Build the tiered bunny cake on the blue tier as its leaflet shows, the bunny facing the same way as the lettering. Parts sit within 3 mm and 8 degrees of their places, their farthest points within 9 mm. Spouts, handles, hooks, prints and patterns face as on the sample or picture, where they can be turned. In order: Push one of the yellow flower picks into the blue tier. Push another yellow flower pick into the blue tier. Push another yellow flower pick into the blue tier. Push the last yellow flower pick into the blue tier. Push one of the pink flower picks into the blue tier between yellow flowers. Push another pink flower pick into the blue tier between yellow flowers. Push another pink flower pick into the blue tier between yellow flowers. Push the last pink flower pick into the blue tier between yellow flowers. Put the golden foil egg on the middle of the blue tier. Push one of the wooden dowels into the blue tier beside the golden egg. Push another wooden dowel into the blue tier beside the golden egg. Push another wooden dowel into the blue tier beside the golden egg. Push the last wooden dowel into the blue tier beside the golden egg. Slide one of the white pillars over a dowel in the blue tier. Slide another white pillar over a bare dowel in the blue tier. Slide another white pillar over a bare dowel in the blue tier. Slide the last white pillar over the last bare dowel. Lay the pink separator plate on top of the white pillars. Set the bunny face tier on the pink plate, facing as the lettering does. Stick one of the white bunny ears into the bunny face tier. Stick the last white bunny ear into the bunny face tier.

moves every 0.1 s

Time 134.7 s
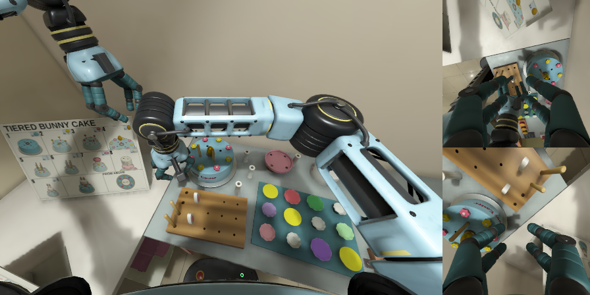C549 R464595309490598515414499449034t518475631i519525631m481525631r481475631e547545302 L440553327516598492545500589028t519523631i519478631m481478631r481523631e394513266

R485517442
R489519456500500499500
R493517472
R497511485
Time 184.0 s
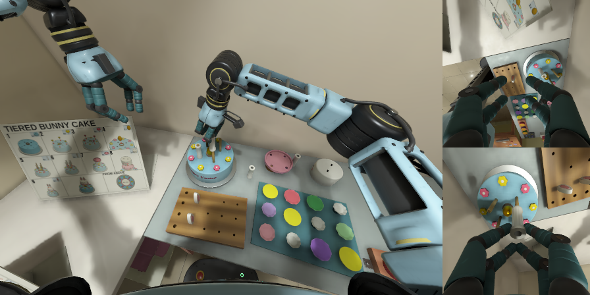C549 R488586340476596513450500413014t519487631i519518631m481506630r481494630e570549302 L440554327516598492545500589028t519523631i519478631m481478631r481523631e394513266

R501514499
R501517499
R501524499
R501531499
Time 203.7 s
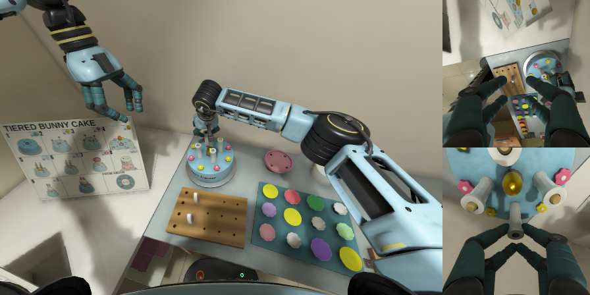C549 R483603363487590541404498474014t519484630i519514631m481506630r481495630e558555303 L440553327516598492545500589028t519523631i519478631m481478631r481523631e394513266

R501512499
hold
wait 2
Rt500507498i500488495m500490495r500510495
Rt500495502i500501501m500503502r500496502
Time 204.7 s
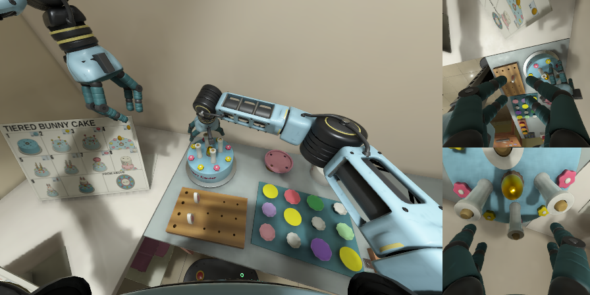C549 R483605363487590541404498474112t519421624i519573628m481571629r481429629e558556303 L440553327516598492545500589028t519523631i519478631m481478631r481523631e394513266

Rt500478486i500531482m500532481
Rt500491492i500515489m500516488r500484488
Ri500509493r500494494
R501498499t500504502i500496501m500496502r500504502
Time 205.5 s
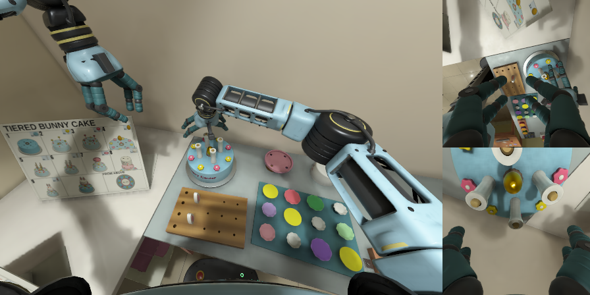C549 R484598363487591540404498473112t519418621i519583621m481583620r481417620e558554303 L440553327516598492545500589028t519523631i519478631m481478631r481523631e394513266

R528472495496498498500t500505503i500496503m500496503r500503502
R544480492494496496500t500501501i500498502m500497502r500503502
R558490490493495495500t500503502i500496503m500496503r500504503
R566498489491494495500t500499500i500499500m500499500r500501501
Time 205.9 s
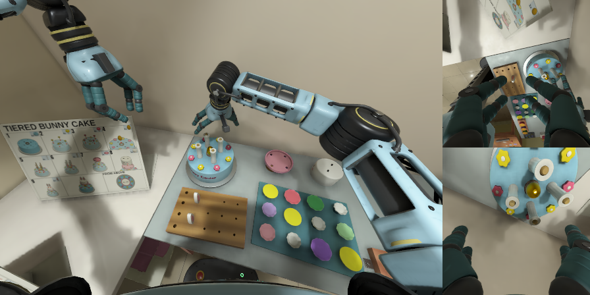C549 R497592361489593535405500469112t519420623i519580623m481580623r481419622e567551303 L440553327516598492545500589028t519523631i519478631m481478631r481523631e394513266

R569505488491494495500m500500499
R570510488490494494500t500499499i500501499m500501499r500500499
R570514488490494494500
R569517488490494494500e542504483
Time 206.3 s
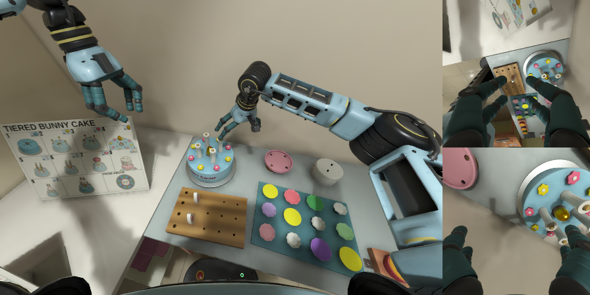C549 R518595357492597524407502463112t519420622i519580622m481580622r481420622e582552299 L440553327516598492545500589028t519523631i519478631m481478631r481523631e394513266

R568520488490494495500e539504482
R567523488490494495500
R566526488490494495500
R565529488490494496500
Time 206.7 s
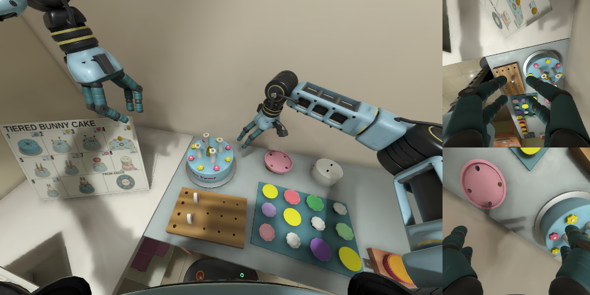C549 R540603353495599514410502456112t519419622i519580622m481580622r481420622e595554293 L440554327516598492545500589028t519523631i519478631m481478631r481523631e393513266

R563533489490494496500
R559536490491495496500
R553542491492495496500
R545545492494496497500
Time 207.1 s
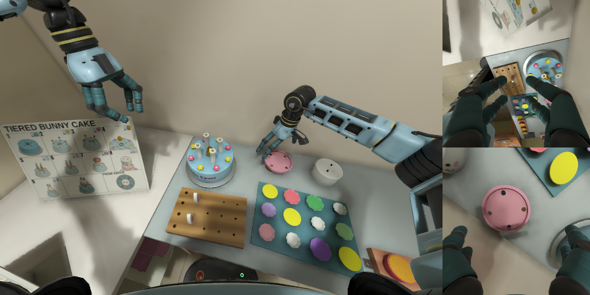C549 R558615350499600504413500451112t519419622i519580622m481580622r481420622e603558286 L440554327516598492545500589028t519523631i519478631m481478631r481523631e393513266

R532543493496497498500
R519536495497498499500
R509523497
hold
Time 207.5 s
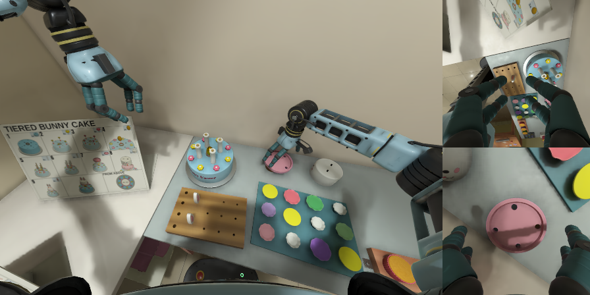C549 R565626349499600500414499449112t519419622i519580622m481580622r481420622e605562284 L440554327516598492545500589028t519523631i519478631m481478631r481523631e393513266

R501504499
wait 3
R500499499
hold
R499498499
hold
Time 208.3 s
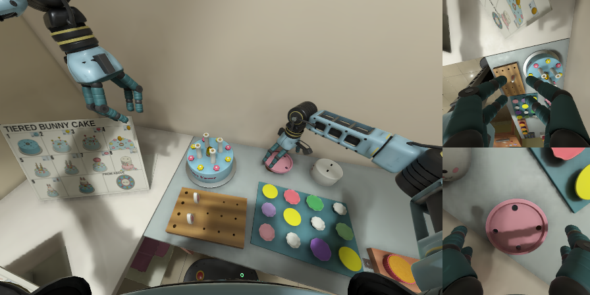C549 R565627349500600500414500449112t519419622i519580622m481580622r481420622e605562284 L440554327516598492545500589028t519523631i519478631m481478631r481523631e393513266

hold
hold
R499507499t500505504i500495504m500496504r500504504
R499515499
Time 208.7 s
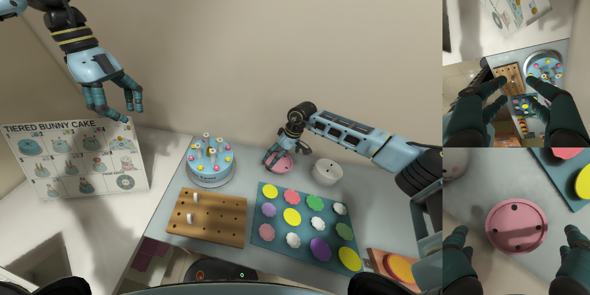C549 R565628349500600500414500449112t519422624i519578624m481579623r481421623e605562284 L440554327516598492545500589028t519523631i519478631m481478631r481523631e393513266

R499521499t500506504i500495504m500495504r500504504
R500521499t500507504i500494504m500492504r500507504
R500517498t500507504i500493504m500492505r500508505
R500512498t500506503i500493504m500493504r500508504
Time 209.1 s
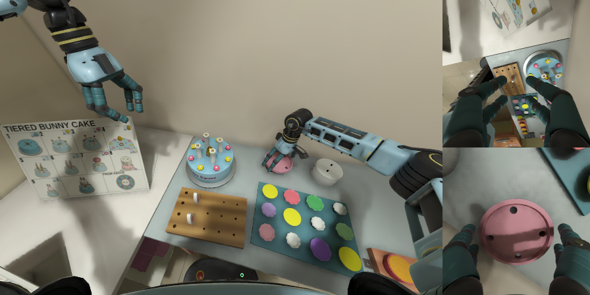C549 R564634349500600500414500449112t519430629i519571628m481571628r481428628e604565284 L440554327516598492545500589028t519523631i519478631m481478631r481523631e393513266

R500507499t500505503i500493503m500494503r500507503
Rt500505502i500494502m500493502r500507502
R500501499t500499500i500494501m500494501
Rt500502501i500498501m500497502r500502501
Rt500507503i500491503m500490504r500508503
Rt500513504i500485505m500484505r500516505
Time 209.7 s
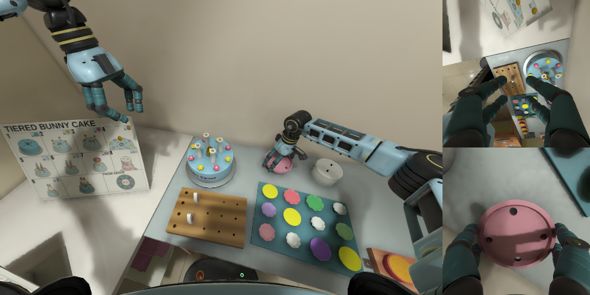C549 R564635349500600500414500449112t519433631i519566630m481567630r481433630e604565284 L440554327516598492545500589028t519523631i519478631m481478631r481523631e393513266

Rt500514504i500482505m500481505r500518505
R500499499i500483505
R500497499t500512504
R500493499
R498485499
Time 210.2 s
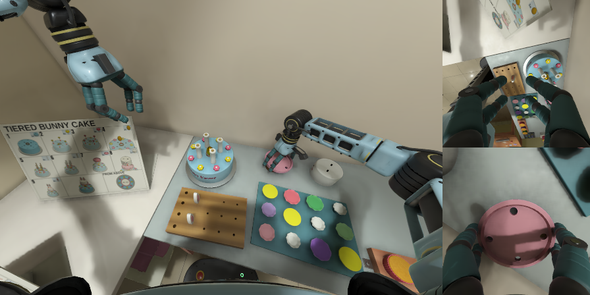C549 R564634349500600500414500449112t519434631i519565631m481566631r481434631e604565284 L440554327516598492545500589028t519523631i519478631m481478631r481523631e393513266

R494476499500501500500
R482463499500502500500
R469453499500503500500
R456449498500504500500
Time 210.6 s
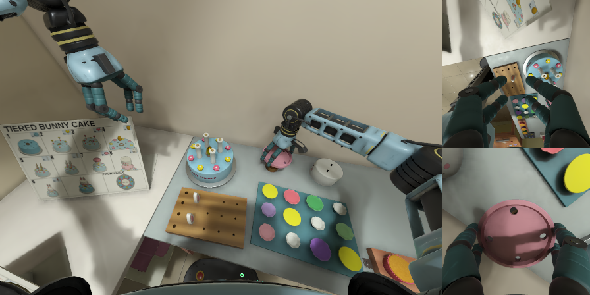C549 R560625349500600500413500450112t519434631i519565631m481566631r481434631e603562286 L440554327516598492545500589028t519523631i519478631m481478631r481523631e393513266

R447450498500505499500e476483521
R441454498500506500500e469482525
R437458498500506500500
R434462498500506500500
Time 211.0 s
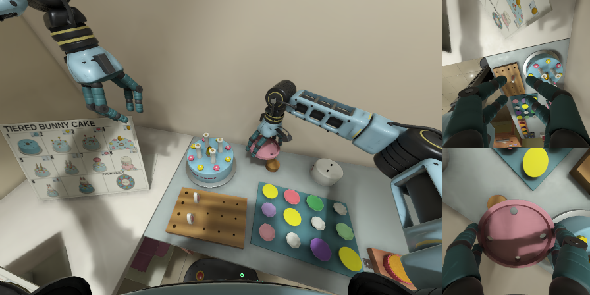C549 R540608349500600500410500456112t519434631i519565631m481566631r481434631e595557292 L440554327516598492545500589028t519523631i519478631m481478631r481523631e393513266

R432466498500506500500
R431470498500507500500
R430473498500507501500
R429476498501507501500
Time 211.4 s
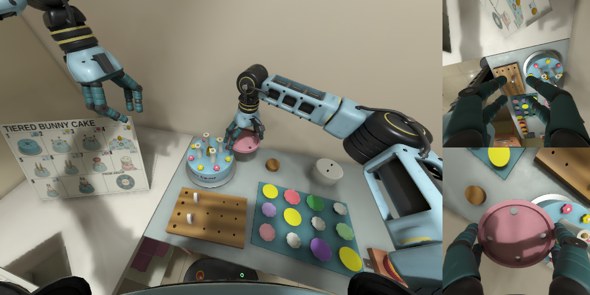C549 R518599349501600500407500463112t519434631i519565631m481566631r481434631e579552300 L440554327516598492545500589028t519523631i519478631m481478631r481523631e394513266

R428481498501507501500
R428487498501507501500
R431495498500506501500
R445505498501505501500
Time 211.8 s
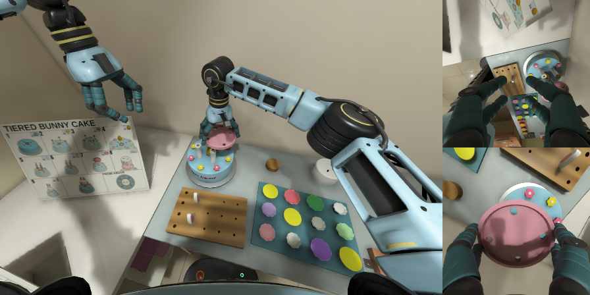C549 R495595348500600500404500470112t519434631i519565631m481566631r481434631e559549303 L440554327516598492545500589028t519523631i519478631m481478631r481523631e394513266

R462513498
R481513498501502500500
hold
hold
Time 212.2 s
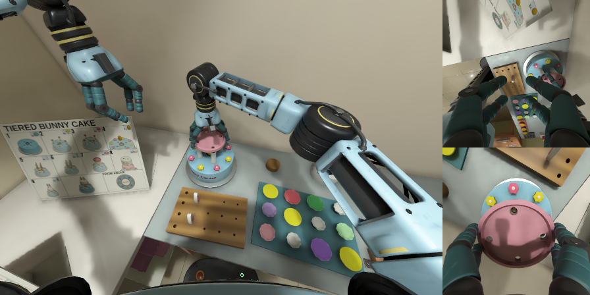C549 R488599348501600500404501473112t519434631i519565631m481566631r481434631e550550303 L440554327516598492545500589028t519523631i519478631m481478631r481523631e394513266

hold
hold
hold
R501499499
hold
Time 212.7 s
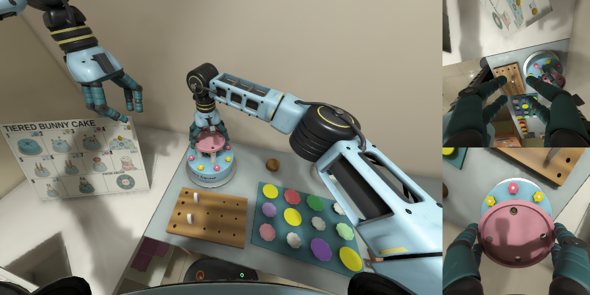C549 R488599348501600500404501473112t519434631i519565631m481566631r481434631e549550303 L440554327516598492545500589028t519523631i519478631m481478631r481523631e394513266

R500499499501499499500
R500501499501499498500
R500504499
R501506499t499512504m501482505r501517505
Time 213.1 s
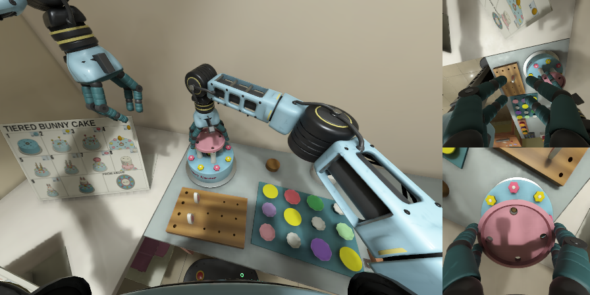C549 R488599348502600501404502472112t519434631i519565631m481566631r481434631e548550303 L440554327516598492545500589028t519523631i519478631m481478631r481523631e394513266

R501508499
R502507499
hold
R501502499
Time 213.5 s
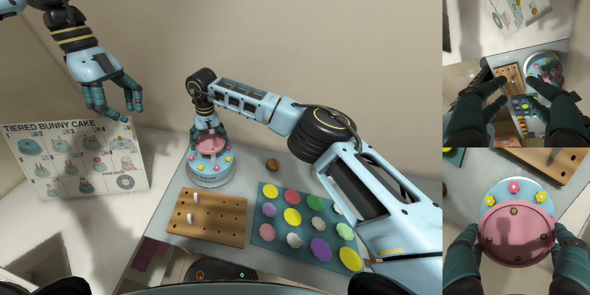C549 R488602349502600501404503472112t519434631i519565631m481566631r481434631e548551303 L440554327516598492545500589028t519523631i519478631m481478631r481523631e394513266

hold
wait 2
Rt499506502i500492503m500491503r500509503
R501500499500501500500t500501500i500499500m500499500r500501500
Rt500498499i500502499m500502499r500498499
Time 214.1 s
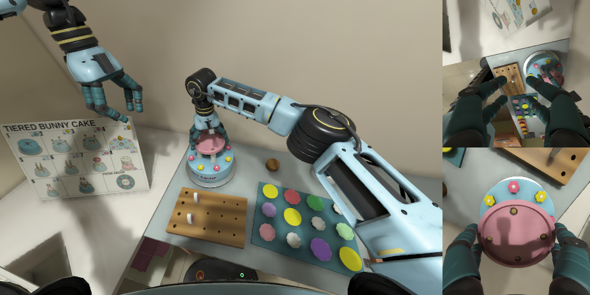C549 R488602349503600501404503472112t519432630i519567630m481567630r481433630e548551303 L440554327516598492545500589028t519523631i519478631m481478631r481523631e394513266

R501499499t500496498i500504498m500504498r500496498
R501492498t500494496i500507496m500506496r500493496
R501485498500499500500t500494497
R502481498t500497498i500504498m500503498r500497498
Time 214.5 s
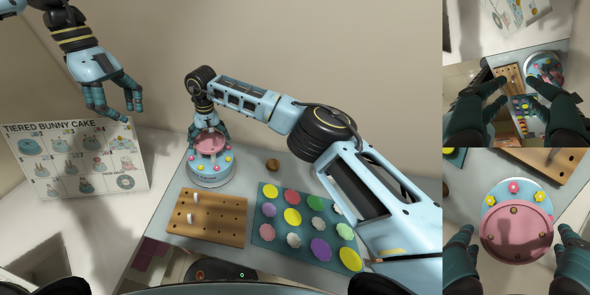C549 R488599348503600501404503472112t519426627i519573627m481573627r481427627e548550303 L440554327516598492545500589028t519523631i519478631m481478631r481523631e394513266

R501481499m500501500
R501486499t500501500
Ri500499500
Ri500499500
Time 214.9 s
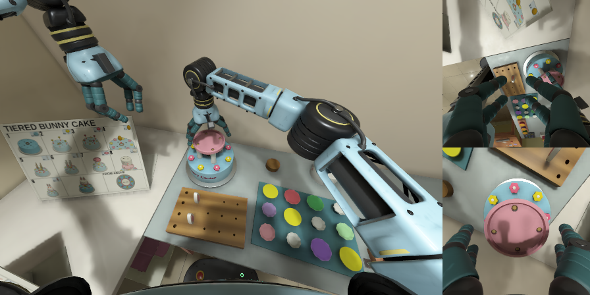C549 R488595349503600501404503472112t519427627i519573627m481573627r481427627e548548302 L440554327516598492545500589028t519523631i519478631m481478631r481523631e394513266

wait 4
R502500498
R503500498
hold
hold
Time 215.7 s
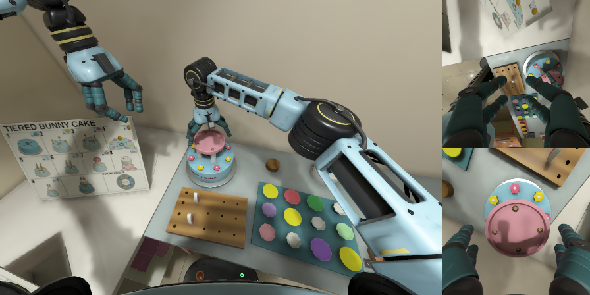C549 R488595348503600501404503472112t519427627i519573627m481573627r481427627e548548303 L440554327516598492545500589028t519523631i519478631m481478631r481523631e394513266

hold
hold
R511495498500501501500t500501501i500499501m500496502r500501501
R523492496500503501500t500505502i500493503m500490504r500507503
R542492494500505501500t500501501i500498501m500496502r500502501
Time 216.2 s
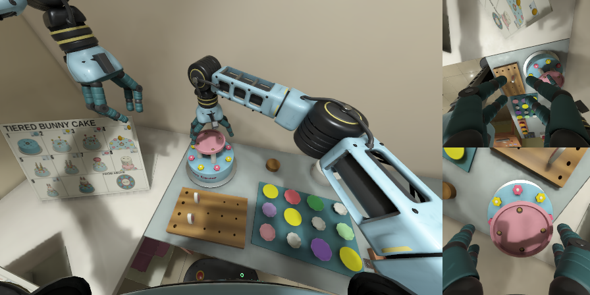C549 R492594348502600501404502473112t519429628i519570628m481568629r481430628e551548303 L440554327516598492545500589028t519523631i519478631m481478631r481523631e394513266

R557496492500507500500t500505502i500492503m500491503r500508503
R569500491500508500500t500499500i500502500m500504499r500498500
R574503490500509500500
R576506490499509500500
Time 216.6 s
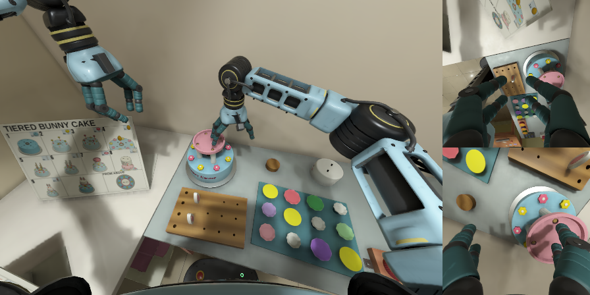C549 R512594346502600502402502482112t519429628i519570629m481570629r481429629e571549302 L440554327516598492545500589028t519523631i519478631m481478631r481523631e394513266

R577507490499509500500
R577509490499509500500m500501499
R577510489499510500500
R576511489499510500500
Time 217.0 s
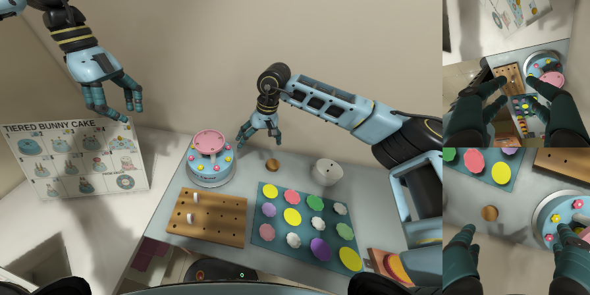C549 R533596343501600501400501491112t519429628i519571629m481571629r481428628e592552295 L440554327516598492545500589028t519523631i519478631m481478631r481523631e393513266

R576512490499510500500
R576513490499509500500
R575514490500509500500
R575515490500509500500
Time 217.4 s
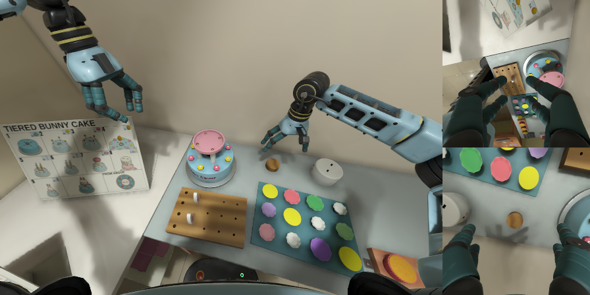C549 R560601340500600501400500502112t519429628i519571629m481571628r481428628e607554283 L440554327516598492545500589028t519523631i519478631m481478631r481523631e393513266

R574515490500509500500
R574516490499509500500
R574518490499509499500
R573520490500509499500
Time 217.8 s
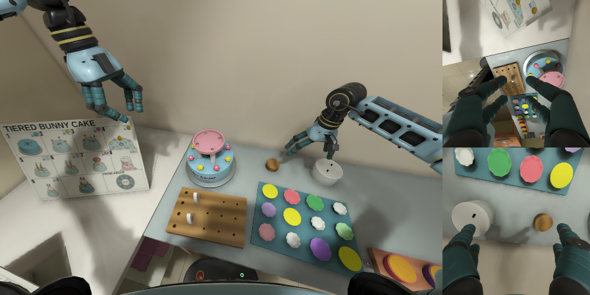C549 R583607337500600500401500512112t519429628i519571629m481571628r481428628e617555270 L440553327516598492545500589028t519523631i519478631m481478631r481523631e393513266

R572522490500509499500
R569525491500509500500
R565527491500508500500
R551528493500507500500
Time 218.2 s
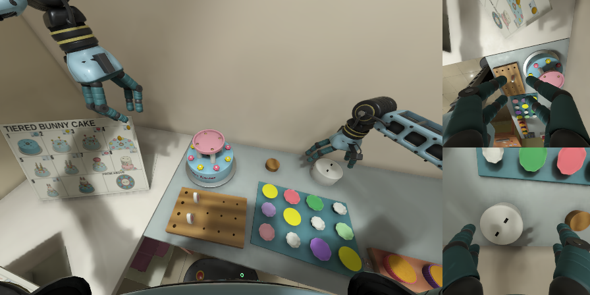C549 R605615335499600500402499522112t519429628i519571629m481571628r481428628e621556261 L440553327516598492545500589028t519523631i519478631m481478631r481523631e393513266

R536526494
R520518497
hold
hold
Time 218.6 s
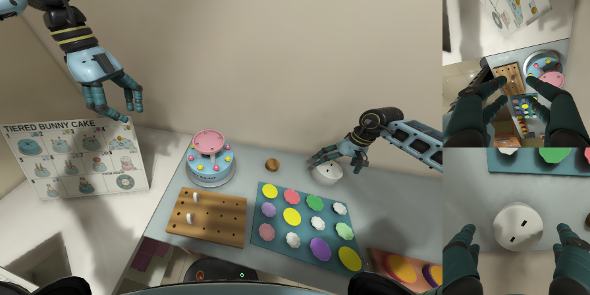C549 R612621334499600500403499524112t519429628i519571629m481571628r481428628e622557258 L440553327516598492545500589028t519523631i519478631m481478631r481523631e393513266

hold
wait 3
R497499499
hold
hold
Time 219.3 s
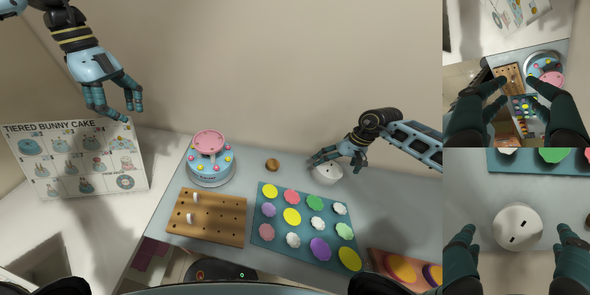C549 R612621334500600500403500524112t519429628i519571629m481571628r481428628e622557258 L440553327516598492545500589028t519523631i519478631m481478631r481523631e393513266

hold
hold
R498509500500501500500t500505503i500493503m500495503r500507503
R497518501500501499500
R498525501t500506502m500495502r500507502e497503507
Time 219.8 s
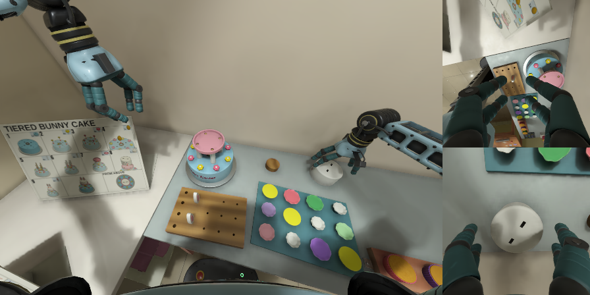C549 R612623334500600500403500525112t519432630i519567630m481568630r481433630e622557259 L440553327516598492545500589028t519523631i519478631m481478631r481523631e393513266

R498525501t500506501i500496501m500494501
R500520500t500505500i500495500r500506500
R500515499t500505500m500495500r500505500
Rt500504500i500496500m500495500r500505500
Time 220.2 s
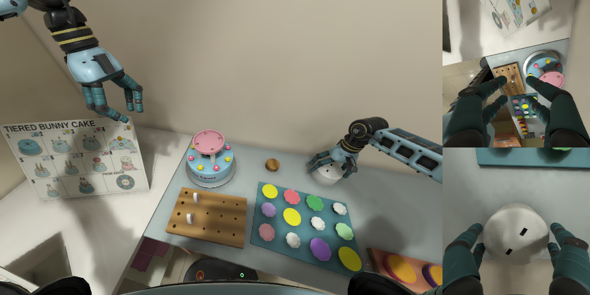C549 R612631335500600500403500525106t519439631i519561631m481562631r481439631e621559260 L440554327516598492545500589028t519523631i519478631m481478631r481523631e393513266

Rt500505500i500496500m500495500r500505500
Rt500504500i500496500m500495500r500505500
R499500499t500499500i500496500m500495500r500501500
Rt500501500i500499500m500498500r500502500
Rt500505501i500494502m500494502r500507502
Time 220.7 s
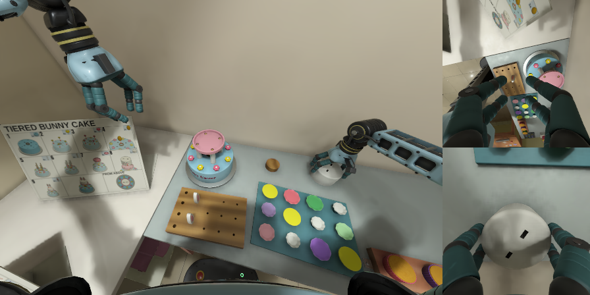C549 R612632335500600500403500525099t519442631i519557631m481557631r481443631e621559260 L440554327516598492545500589028t519523631i519478631m481478631r481523631e393513266

Rt500510501i500490502m500489502r500514502
Rt500510501i500486502m500486502r500516502
Rm500486502r500514502
R499498499m500486502
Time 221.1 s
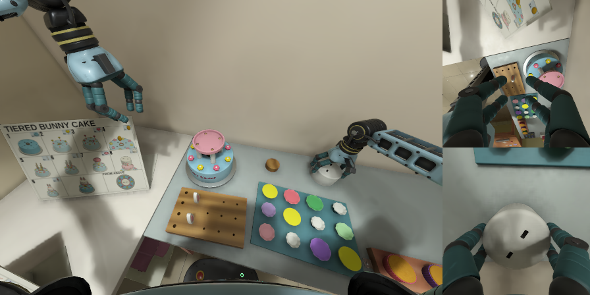C549 R611632335500600500403500525091t519447631i519554632m481554632r481447632e621559260 L440554327516598492545500589028t519523631i519478631m481478631r481523631e393513266

R500495499
R499491499
R495488500500498500500
R487484501500495500500
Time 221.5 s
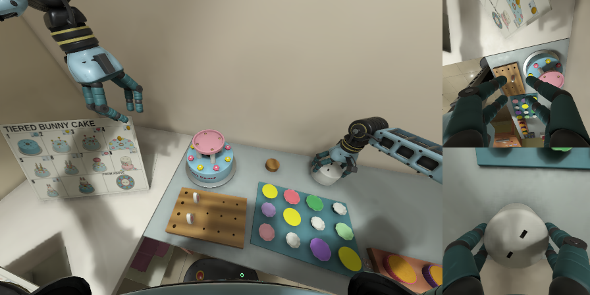C549 R611630335500600500403500524087t519449632i519551632m481552632r481449632e621558260 L440554327516598492545500589028t519523631i519478631m481478631r481523631e393513266

R475478502500489500500t500505501i500492501m500490501
R464472503500484500500m500491501
R455469504500480500500
R450468505500478500500
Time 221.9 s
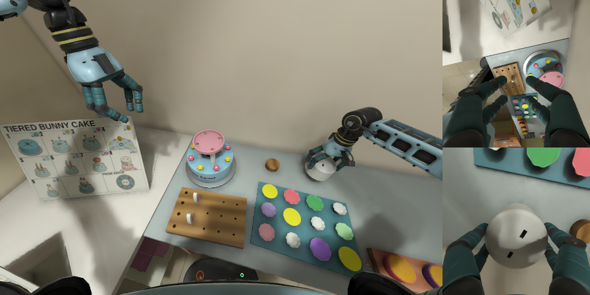C549 R600621336501600500400501507084t519450632i519550633m481551632r481450633e621557262 L440554327516598492545500589028t519523631i519478631m481478631r481523631e393513266

R448469505500477500500
R447469505500476501500
R447471504499476501500
R447471505500476500500
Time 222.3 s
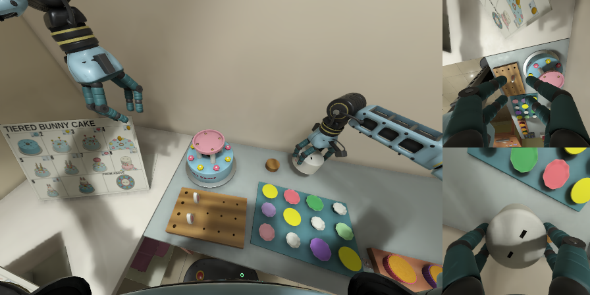C549 R583612338500600500402500481083t519451632i519549633m481550633r481451633e618557268 L440554327516598492545500589028t519523631i519478631m481478631r481523631e393513266

R446473505500476500500e482494529
R446473505500476500500e479492531
R445474505500476500500
R445474504500476500500
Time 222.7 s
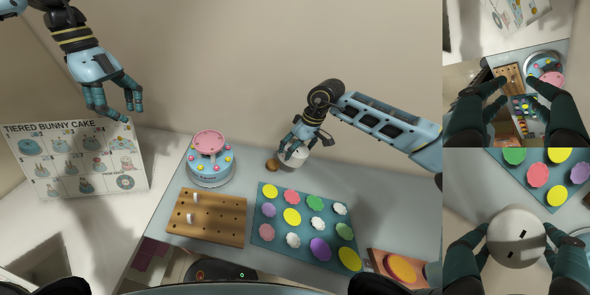C549 R566604340501600500410501456082t519451632i519549633m481549633r481451633e612554277 L440554327516598492545500589028t519523631i519478631m481478631r481523631e393513266

R445474505500476501500
R446475505500476501500
R445476505500475501500
R446476505500475500500
